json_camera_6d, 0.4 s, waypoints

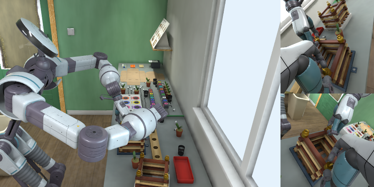R 14 266 1464, -2 90 43, -50 -38 78, 14, tips 24 34 133, 26 83 135, 9 54 93. L -117 209 1576, -4 91 42, -73 -32 61, 13, tips 24 -34 133, 26 -82 135, 9 -54 92. Base. Camera 976, 3 -91 -42
{"right": {"position": [0.014, 0.266, 1.464], "rotation": [-0.863, 0.198, -0.465, -0.505, -0.378, 0.776], "gripper": 0.014, "thumb": [0.024, 0.034, 0.133], "index": [0.026, 0.083, 0.135], "middle": [0.009, 0.054, 0.093]}, "left": {"position": [-0.117, 0.209, 1.576], "rotation": [-0.682, 0.282, -0.675, -0.730, -0.318, 0.606], "gripper": 0.013, "thumb": [0.024, -0.034, 0.133], "index": [0.026, -0.082, 0.135], "middle": [0.009, -0.054, 0.092]}, "base": [0.000, 0.000, 0.000]}

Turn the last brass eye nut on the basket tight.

{"right": {"position": [0.012, 0.267, 1.465], "rotation": [-0.252, 0.396, -0.883, -0.967, -0.133, 0.217], "gripper": 0.014, "thumb": [0.024, 0.034, 0.133], "index": [0.025, 0.083, 0.135], "middle": [0.009, 0.055, 0.092]}, "left": {"position": [-0.119, 0.210, 1.577], "rotation": [-0.033, 0.421, -0.906, -0.999, -0.050, 0.013], "gripper": 0.013, "thumb": [0.024, -0.034, 0.133], "index": [0.026, -0.082, 0.135], "middle": [0.009, -0.054, 0.093]}, "base": [0.000, 0.000, 0.000]}
